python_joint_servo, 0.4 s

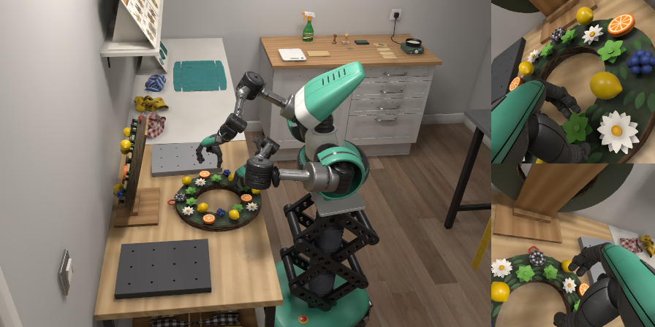R joints 128 16 -98 97 83 -101 110, 495 -6 229, 1 1 -100, 83 -56 0, 62, tips 15 8 124, 24 85 125, 6 85 125, -10 40 66, -22 39 59. L joints 107 7 -102 121 63 -99 130, 350 -66 52, 1 -1 -100, -96 -27 0, 42, tips 15 -16 124, 24 -73 126, 7 -74 125, -10 -43 56, -22 -41 51. Torso joints 229. Base. Camera 583 1560 1271, -12 -82 -56, -99 13 2
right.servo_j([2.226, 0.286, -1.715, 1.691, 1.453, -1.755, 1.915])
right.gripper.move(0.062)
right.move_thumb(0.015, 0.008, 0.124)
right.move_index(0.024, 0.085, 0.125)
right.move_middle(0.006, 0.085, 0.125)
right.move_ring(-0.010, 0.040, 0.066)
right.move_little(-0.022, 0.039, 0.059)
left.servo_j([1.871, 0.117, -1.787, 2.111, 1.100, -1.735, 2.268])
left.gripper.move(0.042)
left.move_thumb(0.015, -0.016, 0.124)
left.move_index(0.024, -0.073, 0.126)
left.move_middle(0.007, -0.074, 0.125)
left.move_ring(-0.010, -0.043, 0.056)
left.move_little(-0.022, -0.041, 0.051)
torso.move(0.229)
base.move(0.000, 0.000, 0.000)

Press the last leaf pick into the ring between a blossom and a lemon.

right.servo_j([2.225, 0.287, -1.717, 1.693, 1.452, -1.754, 1.916])
right.move_little(-0.021, 0.039, 0.059)
left.servo_j([1.900, 0.122, -1.762, 2.116, 1.141, -1.741, 2.256])
left.gripper.move(0.049)
left.move_thumb(0.015, -0.012, 0.124)
left.move_index(0.023, -0.077, 0.126)
left.move_middle(0.007, -0.078, 0.126)
left.move_ring(-0.010, -0.043, 0.055)
torso.move(0.230)
